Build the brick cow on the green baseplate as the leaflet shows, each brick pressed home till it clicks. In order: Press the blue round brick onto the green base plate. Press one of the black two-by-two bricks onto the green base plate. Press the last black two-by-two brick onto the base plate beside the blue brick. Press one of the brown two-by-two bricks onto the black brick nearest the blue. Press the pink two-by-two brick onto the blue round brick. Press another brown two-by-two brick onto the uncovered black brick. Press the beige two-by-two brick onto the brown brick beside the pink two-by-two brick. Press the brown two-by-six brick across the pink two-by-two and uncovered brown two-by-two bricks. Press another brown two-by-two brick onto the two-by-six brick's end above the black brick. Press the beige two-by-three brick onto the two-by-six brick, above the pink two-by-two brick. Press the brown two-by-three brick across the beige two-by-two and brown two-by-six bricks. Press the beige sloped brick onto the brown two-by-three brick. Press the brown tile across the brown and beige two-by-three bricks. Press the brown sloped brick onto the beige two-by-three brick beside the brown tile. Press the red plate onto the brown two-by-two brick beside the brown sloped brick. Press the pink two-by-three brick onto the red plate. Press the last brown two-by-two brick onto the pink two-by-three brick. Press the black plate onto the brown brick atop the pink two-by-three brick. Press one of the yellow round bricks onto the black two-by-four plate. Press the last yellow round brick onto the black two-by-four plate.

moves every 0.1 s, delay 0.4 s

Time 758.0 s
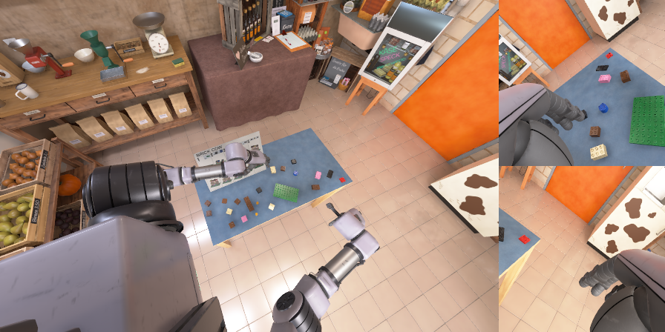C562 R605694286500600500591500540096t515488623i526605624m505606625r484606622l460602603e529633215 L510691348500600500409500460096t515512623i526395624m505394625r484394622l460398603e413636307 E566562

hold
R501500499
R503501497500502499500
R508502492501504497500
R512504486502507494500
R518505479503509492500
R522504474504511490500
R525504469504513487500
R527502464506514484500
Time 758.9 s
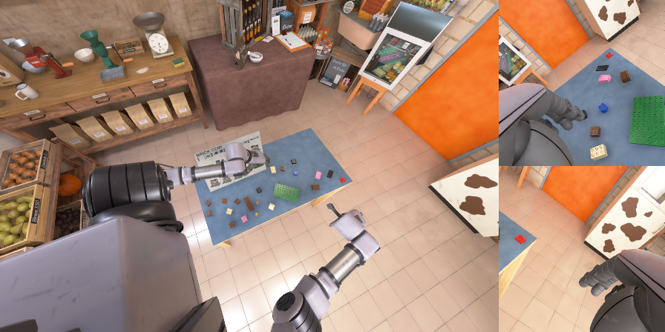C562 R608695284503600501593497537096t515488623i526605624m505606625r484606622l460602603e529634213 L510691348500600500409500460096t515512623i526395624m505394625r484394622l460398603e413636307 E566562

R528500460507513482500
R528496456509511480500
R524492455510509479500
R520489454511506478500
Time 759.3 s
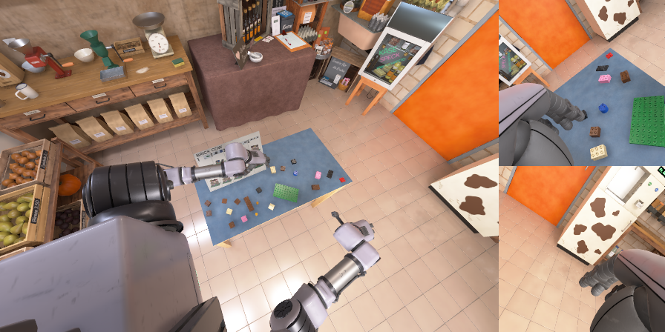C562 R618696273519598505596480520096t515488623i526605624m505606625r484606622l460602603e526638207 L510691348500600500409500460096t515512623i526395624m505394625r484394622l460398603e413636308 E566562

R516485456512502478500
R510481461512497478500
R506477471510491479500
R502474485507485481500
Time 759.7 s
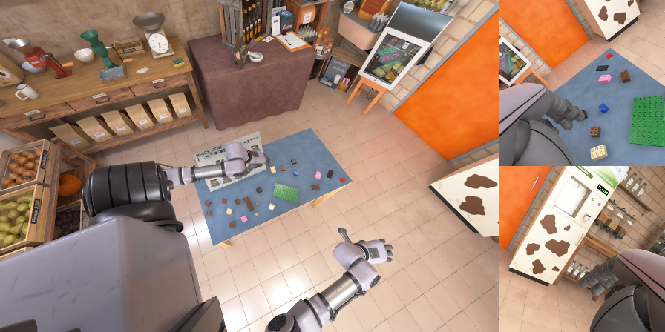C562 R630693255547587513588452501096t515488623i526605624m505606625r484606622l460602603e521645196 L510691348500600500409500460096t515512623i526395624m505394625r484394622l460398603e413636308 E566562

R498475495504480485500
R492482499501478491500e496503484
R487491498498477496500e496503486
R484499497495477502500
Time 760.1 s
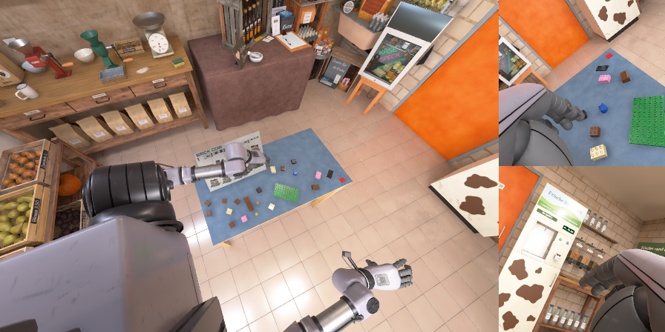C562 R635684241569566530570428498096t515488623i526605624m505606625r484606622l460602603e516649185 L510691348500600500409500460096t515512623i526395624m505394625r484394622l460398603e413636308 E566562

R482507492492479507500
R481514486489482512500
R481519479486487516500
R483520472485493518500
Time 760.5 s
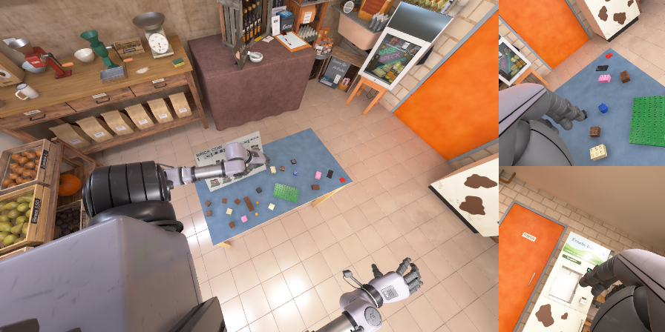C562 R631678241562559552559421519096t515488623i526605624m505606625r484606622l460602603e515650178 L510691349500600500409500460096t515512623i526395624m505394625r484394622l460398603e413636308 E566562

R485520466484498519500
R487519462483502518500
R489517458482506518500
R491512457483509516500
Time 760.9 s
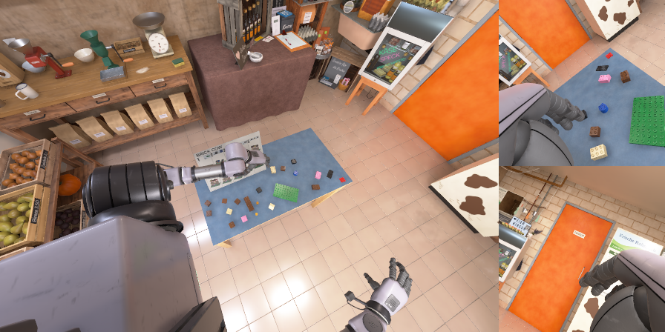C562 R622685234537577552564439546096t515488623i526605624m505606625r484606622l460602603e513651172 L510691348500600500409500460096t515512623i526395624m505394625r484394622l460398603e413636308 E566562

R493508458484511514500
R494504459486513511500
R495502464488513509500
R496500468489512507500
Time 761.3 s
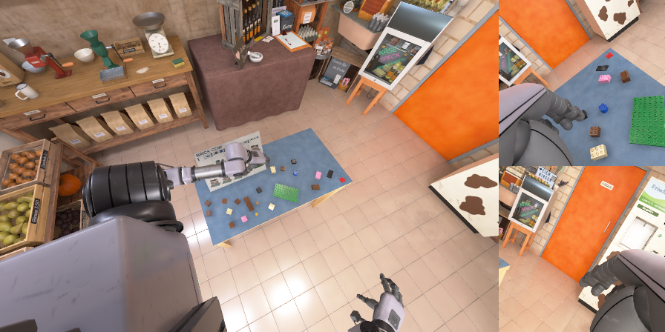C562 R616693217516594530579470553096t515488623i526605624m505606625r484606622l460602603e512651167 L510691348500600500409500460096t515512623i526395624m505394625r484394622l460398603e413636308 E566562

R497498474491511505500
R497498480493509503500
R498498486495506502500
R499499492497503501500
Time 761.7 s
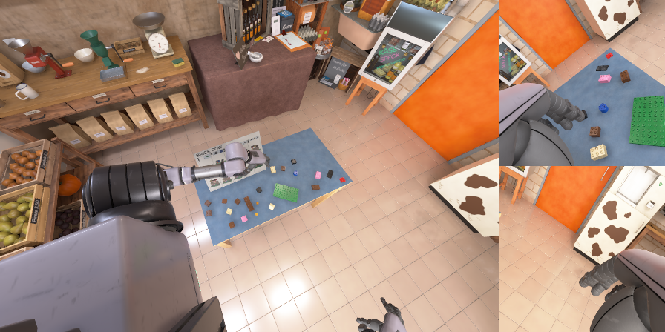C562 R613695200504599510591492542096t515488623i526605624m505606625r484606622l460602603e511651163 L510691348500600500409500460096t515512623i526395624m505394625r484394622l460398603e413636308 E566562

hold
hold
hold
L508500500
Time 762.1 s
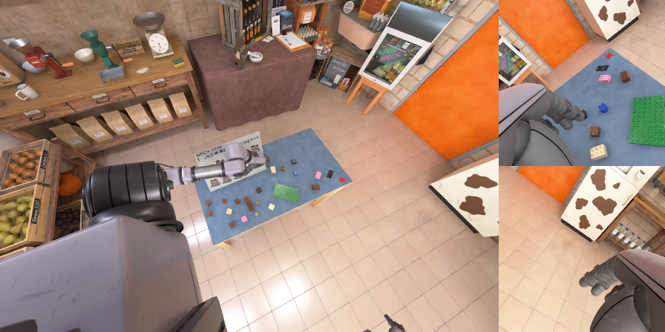C562 R612694192500600501595499531096t515488623i526605624m505606625r484606622l460602603e511651162 L510691348500600500409500460096t515512623i526395624m505394625r484394622l460398603e413636308 E566562

L518500500
L529500500
L535500500
L538499500
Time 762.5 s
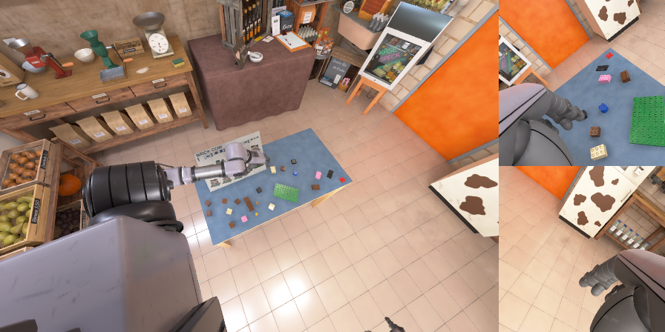C562 R612694191500600500595500531096t515488623i526605624m505606625r484606622l460602603e511651162 L511691349500600500409500460096t515512623i526395624m505394625r484394622l460398603e414637307 E566562

L537499500
L531500500
L522500499
L510500499
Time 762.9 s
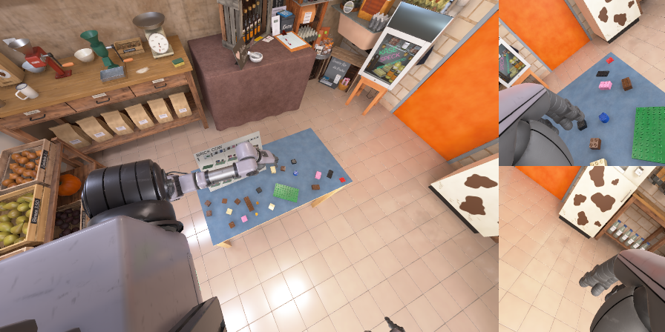C562 R612694191500600500595500531096t515488623i526605624m505606625r484606622l460602603e511651162 L523691349500600500409500459096t515512623i526395624m505394625r484394622l460398603e426643303 E566562

L503500500
hold
hold
hold
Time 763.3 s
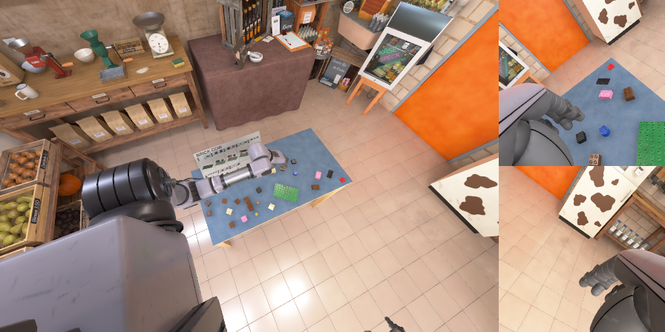C562 R612694191500600500595500531096t515488623i526605624m505606625r484606622l460602603e511651162 L535691348500600500409500459096t515512623i526395624m505394625r484394622l460398603e443648298 E566562

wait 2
R500499500e501505500 Le499504503
Re502508499 L500499500e499507504
Re502510499 Le499509504
Re502510499 Le499509505
Re503512499 Le499511505
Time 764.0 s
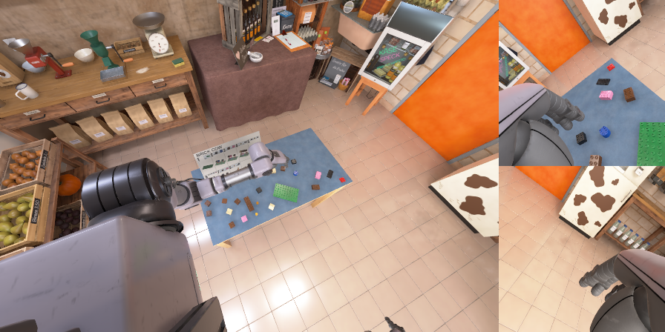C562 R612694191500600500595500531096t515488623i526605624m505606625r484606622l460602603e511651162 L535691349500600500409500459096t515512623i526395624m505394625r484394622l460398603e443649298 E566562

Re503513499 Le499512506
Re504515499 Le499513507
Re504516499 Le500515508
Re505518499 Le500515508
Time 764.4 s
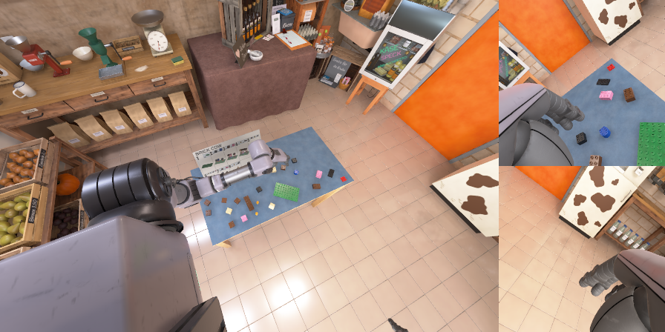C562 R607691189500600500595500531096t515488623i526605624m505606625r484606622l460602603e506653161 L531688347500600500408500460096t515512623i526395624m505394625r484394622l460398603e438650299 E566562

Re506518499 Le500516509
Re507519499 L500499501e500517510
Re507520499 Le501518511
R500499500e508520499 Le501517511
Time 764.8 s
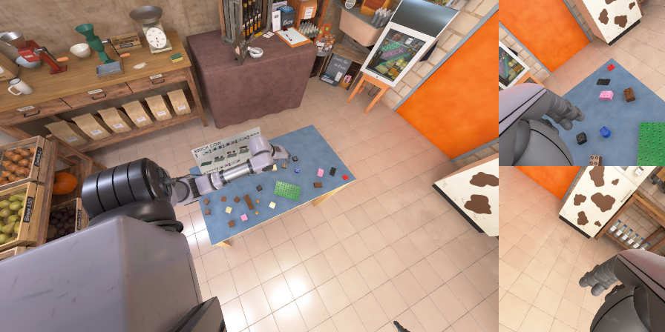C562 R608686188500600500596500530096t515488623i526605624m505606625r484606622l460602603e509655159 L534683347500600500408500461096t515512623i526395624m505394625r484394622l460398603e440652302 E566562

Re508519499 Le501517511
Re509519500 Le502516511
Re509519500 Le502516511
Re510519500 Le503516512
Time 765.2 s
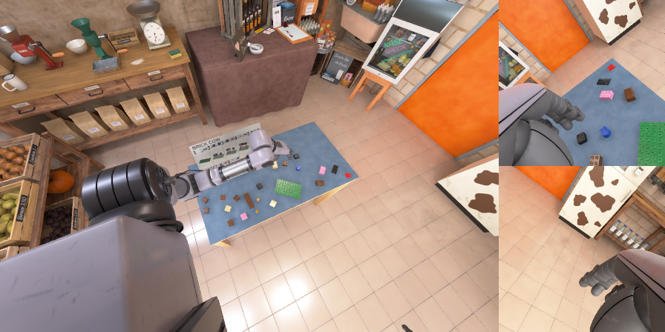C563 R618680191500600500595499531096t515488623i526605624m505606625r484606622l460602603e521657159 L540676348500600500409500459096t515512623i526395624m505394625r484394622l460398603e448652305 E566562

Re511519500 Le503517512
Re511519501 Le503516513
Re511518501 Le504515513
Re511517501 Le504514512
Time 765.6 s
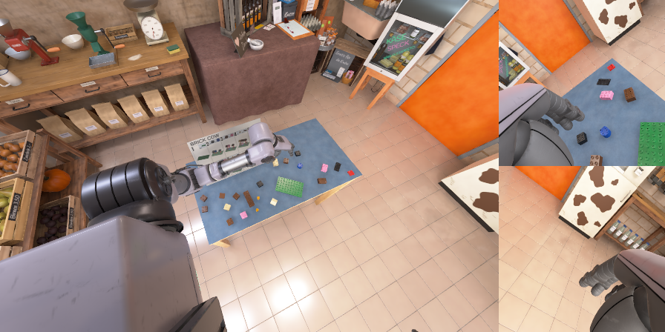C562 R612668190500600500595500530096t515488623i526605624m505606625r484606622l460602603e519654160 L537665348500600500408500461096t515512623i526395624m505394625r484394622l460398603e445648312 E566562

Re512517501 Le504514512
Re512517501 Le505514513
Re513517502 L500500500e505514513
Re513517502 Le505514513
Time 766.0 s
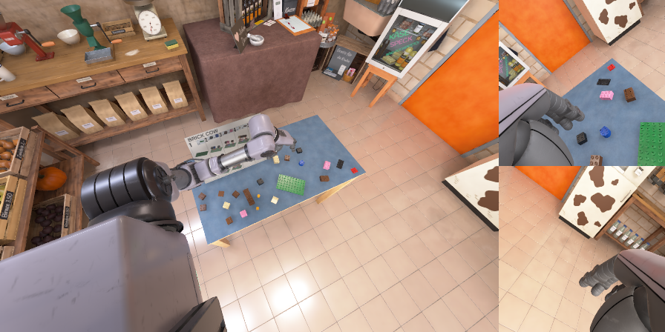C562 R606658186501600500596499529096t515488623i526605624m505606625r484606622l460602603e516651157 L532655345500600500408500461096t515512623i526395624m505394625r484394622l460398603e441645314 E566562

R500501500e514517503 Le506513513
Re513515502 Le505512512
Re511511502 Le505509510
Re509508502 Le503507507
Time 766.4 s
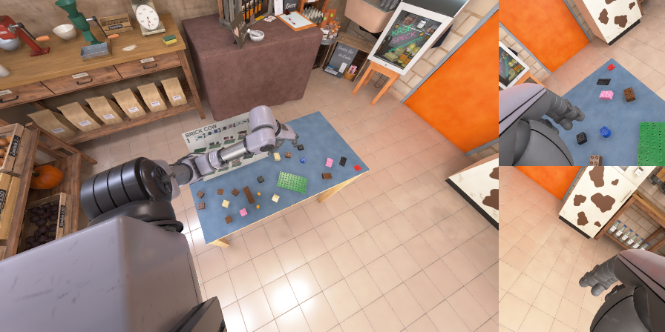C562 R609649190500600500595500530096t515488623i526605624m505606625r484606622l460602603e525649160 L534646348500600500408500460096t515512623i526395624m505394625r484394622l460398603e445641321 E566562

Re507507502 L500501500e503506506
Le502505505
R500501500
Re503503501 Le502502503
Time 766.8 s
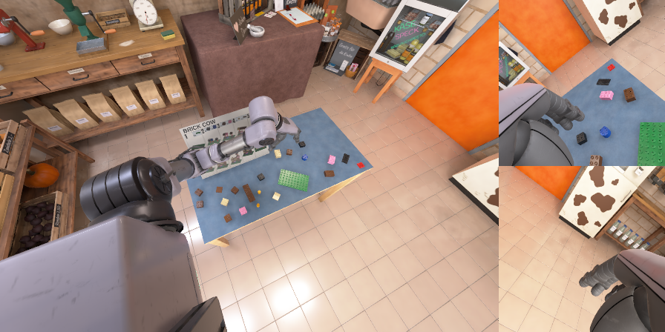C562 R610641192500600500595500531096t515488623i526605624m505606625r484606622l460602603e531647162 L534638349500600500409500460096t515512623i526395624m505394625r484394622l460398603e447638326 E566562

hold
hold
hold
hold
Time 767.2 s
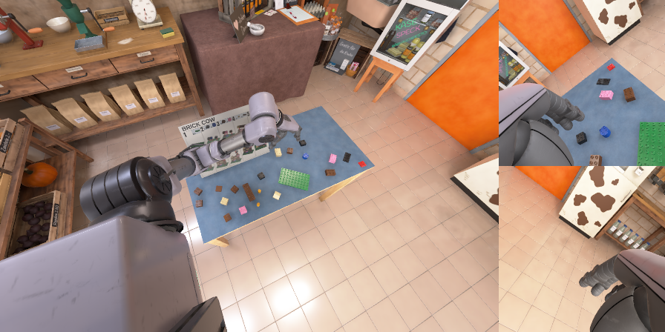C562 R609638192500600500595500531096t515488623i526605624m505606625r484606622l460602603e531645163 L533634350500600500408500460096t515512623i526395624m505394625r484394622l460398603e447636328 E566562

hold
E490500
E468500
E438500
E407500
E378500
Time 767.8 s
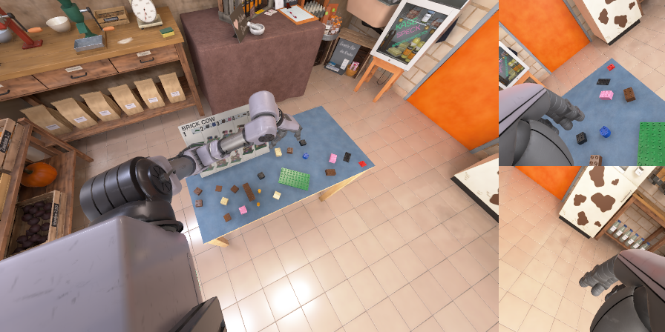C561 R612642192500600500595500531096t515488623i526605624m505606625r484606622l460602603e535649163 L536638350500600500408500460096t515512623i526395624m505394625r484394622l460398603e450640329 E566562

E355500
E340500
E335500
E339500
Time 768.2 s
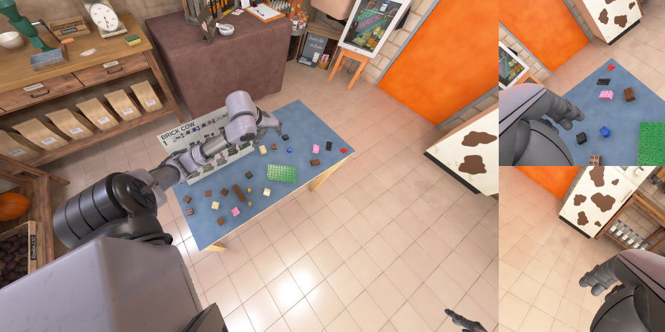C562 R620636209500600500590500544096t515488623i526605624m505606625r484606622l460602603e547644169 L522633354500600500415500447096t515512623i526395624m505394625r484394622l460398603e440634320 E551562

E351500
E370500
E397500
E430500
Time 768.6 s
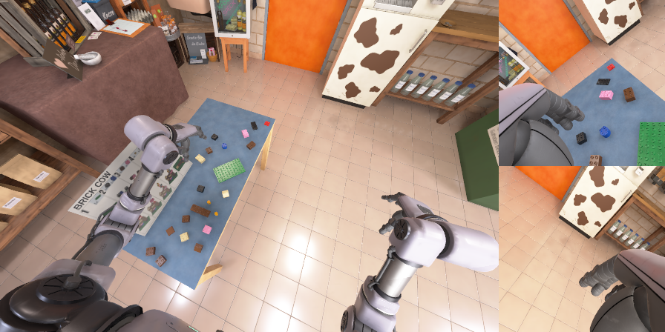C562 R613642276500600500549500587096t515488623i526605624m505606625r484606622l460602603e576649202 L450638340500600500460500408096t515512623i526395624m505394625r484394622l460398603e402640265 E513562

hold
hold
hold
hold
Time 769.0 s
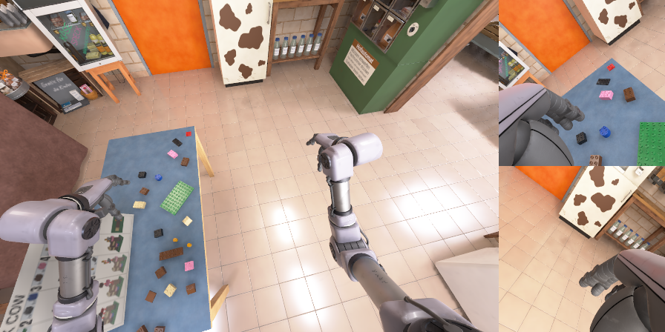C562 R564639338500600500488500599096t515488623i526605624m505606625r484606622l460602603e578647256 L395636292500600500522500403096t515512623i526395624m505394625r484394622l460398603e400637204 E482562

hold
hold
hold
hold
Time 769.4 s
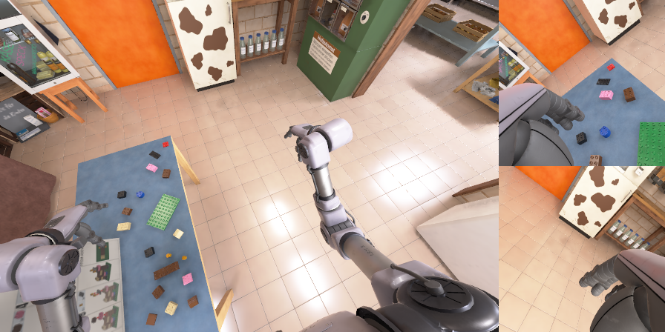C562 R543635343500600500471500596096t515488623i526605624m505606625r484606622l460602603e570643265 L384632270500600500538500408096t515512623i526395624m505394625r484394622l460398603e403633184 E477562

Rr501494501l500499500
Rr503467498l504482506
Rr505439474l510452499
Rr504444453l512438474
Rr502468449l508456454
Rr500492468l503482458
Rl500499479
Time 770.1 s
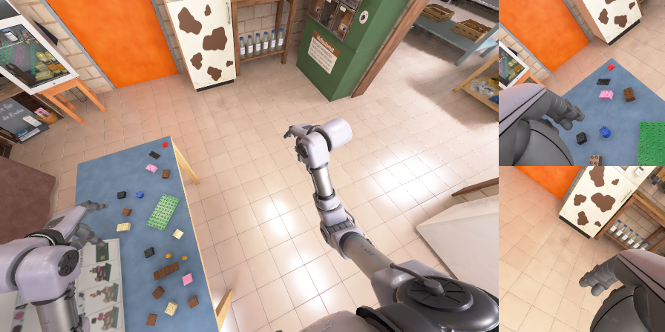C562 R543639341500600500470500595096t515488623i526605624m505606625r487572619l465582609e571646264 L385635266500600500540500408096t515512623i526395624m505394625r484394622l460398603e406637180 E477562

Rr500500496l500500493
B500500501
B501499505
B501497512
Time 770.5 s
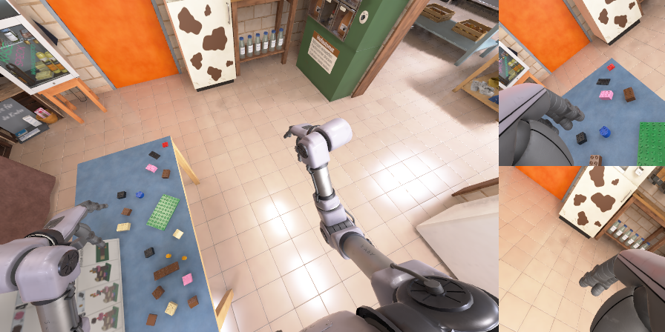C562 R543639341500600500470500595096t515488623i526605624m505606625r489540568l473537562e571646264 L385635266500600500540500408096t515512623i526395624m505394625r484394622l460398603e406637180 E477562

B502494520
B503492527
B504491533
B504490540
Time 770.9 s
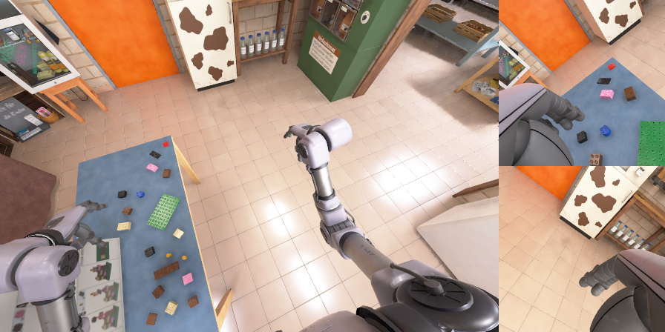C562 R541635344500600500470500595096t515488623i526605624m505606625r489540566l473537560e569643266 L383632269500600500540500408096t515512623i526395624m505394625r484394622l460398603e404633183 E477562

B505488546
B506486552
B506484557
B507483562
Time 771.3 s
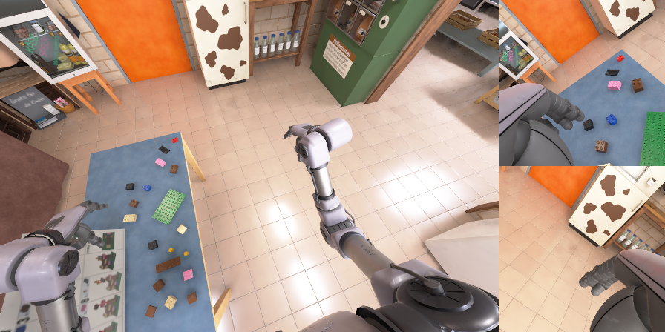C562 R543634348500600500468500595096t515488623i526605624m505606625r489540566l473537560e573641271 L386630269500600500542500409096t515512623i526395624m505394625r484394622l460398603e409632184 E477562

B508483566
B509482571
B509480576
B509479578
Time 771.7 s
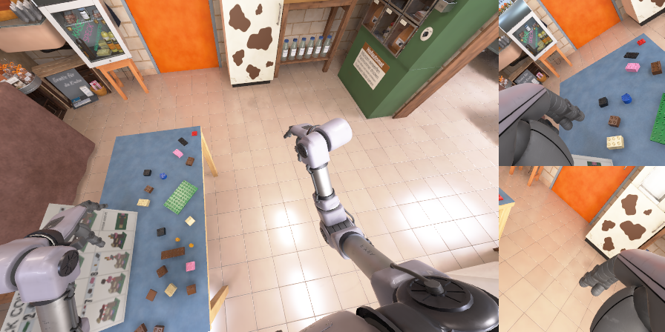C562 R537639349500600500465500594096t515488623i526605624m505606625r489540566l473537560e569646273 L383635265500600500544500410096t515512623i526395624m505394625r484394622l460398603e408637180 E477562

B509478581
B510478585
B510478585
B511477587
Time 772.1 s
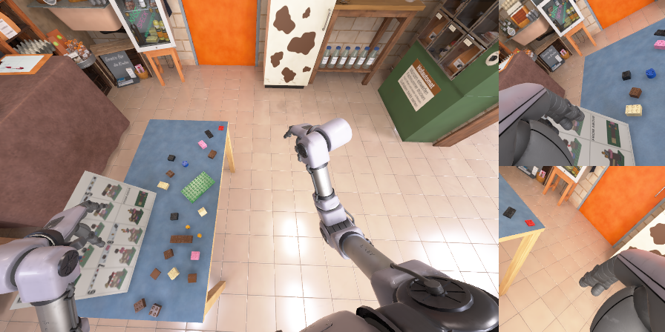C562 R536638349500600500468500595096t515488623i526605624m505606625r489540566l473537560e567645270 L380634271500600500541500409096t515512623i526395624m505394625r484394622l460398603e401636187 E477562

B511477588
B511477588
B510477587
B510477587
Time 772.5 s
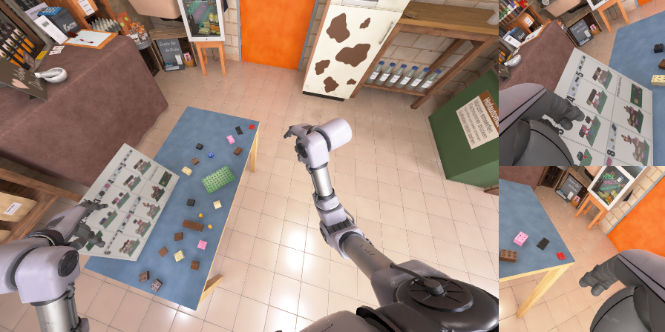C562 R538636345500600500465500594096t515488623i526605624m505606625r489540566l473537560e571644269 L384633261500600500545500411096t515512623i526395624m505394625r484394622l460398603e410634176 E477562

B510477585
B510478582
B510479579
B509480576
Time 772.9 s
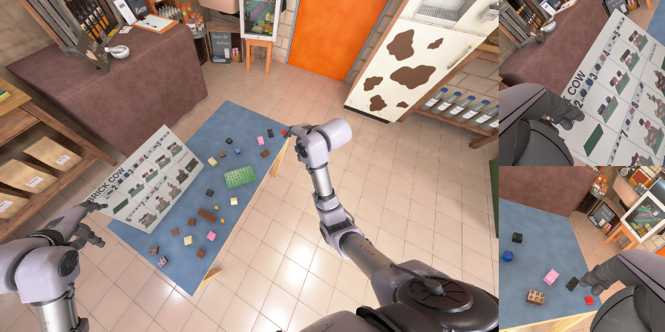C563 R537637345500600500464500593096t515488623i526605624m505606625r489540566l473537560e570645269 L384634259500600500546500411096t515512623i526395624m505394625r484394622l460398603e410635174 E477562

B509481572
B508482568
B507483563
B507485559
